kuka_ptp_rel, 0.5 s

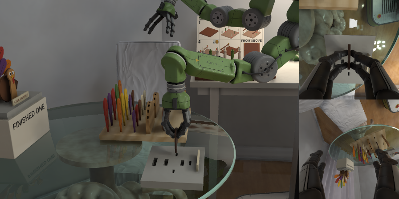R joints 44 15 63 45 105 -155 -92, 540 -439 331, 40 39 -83, -69 72 0, 126, tips 18 -74 147, 18 74 147, -18 74 147, -18 -74 147. L joints 13 9 35 63 50 -135 26, 543 300 104, 1 0 -100, -98 21 0, 0, tips 18 8 146, 18 -8 146, -18 -9 146, -18 8 146. Torso joints 728. Base. Camera 687 1546 651, -4 -95 -32, -100 6 -3

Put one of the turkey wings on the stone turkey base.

L: PTP_REL {A1 0.24, A2 -0.08, A3 -1.75, A4 0.42, A5 -1.68, A6 3.07, A7 -2.24}
L: GRIP(0.0)
